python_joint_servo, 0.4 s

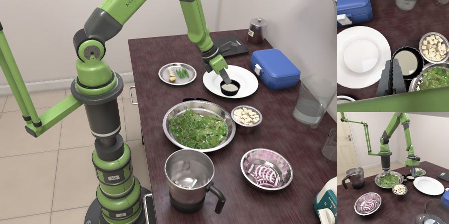R joints -56 44 118 61 -22 136, 311 356 95, 48 25 -84, 70 -69 20, 4. Camera 630 -501 771, -42 60 -68, 82 57 0
arm.servo_j([-0.986, 0.760, 2.064, 1.057, -0.383, 2.375])
arm.gripper.move(0.004)

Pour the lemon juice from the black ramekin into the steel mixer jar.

arm.servo_j([-0.975, 0.735, 2.080, 1.078, -0.378, 2.352])
arm.gripper.move(0.000)
